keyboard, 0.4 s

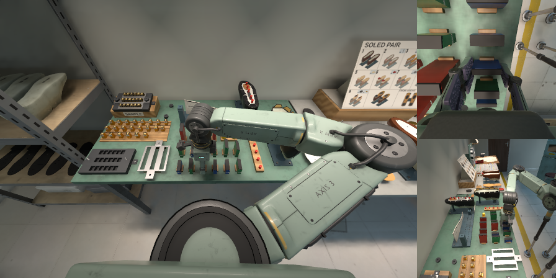R -23 505 285, 0 100 0, 1 0 -100, 50. Base. Head 1 50. Camera 544, 0 77 64, 100 0 0

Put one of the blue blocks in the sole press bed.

> r34 x4
